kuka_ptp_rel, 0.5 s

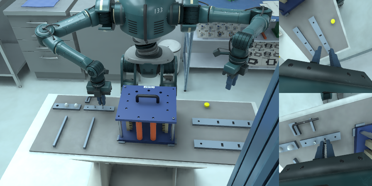R joints 87 52 -108 116 -100 73 67, 387 -206 60, -1 0 -100, 0 100 0, 8. L joints 107 73 -99 105 -84 96 81, 418 382 228, 0 1 -100, -76 65 0, 26. Torso joints 449. Base. Camera 1233 100 901, -74 -10 -67, -10 99 -4

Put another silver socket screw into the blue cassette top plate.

R: PTP_REL {A1 12.04, A2 -7.68, A3 6.29, A4 1.87, A5 13.98, A6 9.04, A7 -8.05}
R: GRIP(0.4)
L: PTP_REL {A1 1.44, A2 -0.15, A3 -1.19, A4 -0.10, A5 0.46, A6 0.08, A7 -0.01}
SET_torso({t1 -2.9})
